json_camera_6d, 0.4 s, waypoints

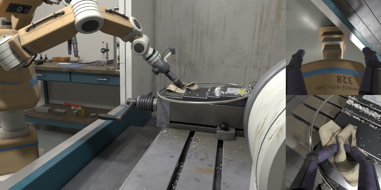R 153 -41 1037, 69 65 31, 20 23 -95, 3, tips 0 5 143, 0 25 144. L -329 -198 1175, -1 97 24, 45 22 -87, 126, tips 0 75 146, 0 -74 147. Camera 346, 1 -97 -24
{"right": {"position": [0.153, -0.041, 1.037], "rotation": [0.694, -0.719, -0.033, 0.198, 0.235, -0.952], "gripper": 0.003, "thumb": [0.000, 0.005, 0.143], "index": [0.000, 0.025, 0.144]}, "left": {"position": [-0.329, -0.198, 1.175], "rotation": [0.895, -0.099, 0.435, 0.446, 0.219, -0.868], "gripper": 0.126, "thumb": [0.000, 0.075, 0.146], "index": [0.000, -0.074, 0.147]}}

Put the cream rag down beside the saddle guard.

{"right": {"position": [0.131, -0.018, 0.952], "rotation": [0.696, -0.717, -0.034, 0.200, 0.238, -0.950], "gripper": 0.000, "thumb": [0.000, 0.025, 0.128], "index": [0.000, -0.010, 0.129]}, "left": {"position": [-0.329, -0.198, 1.174], "rotation": [0.895, -0.100, 0.435, 0.446, 0.218, -0.868], "gripper": 0.126, "thumb": [0.000, 0.075, 0.146], "index": [0.000, -0.074, 0.147]}}
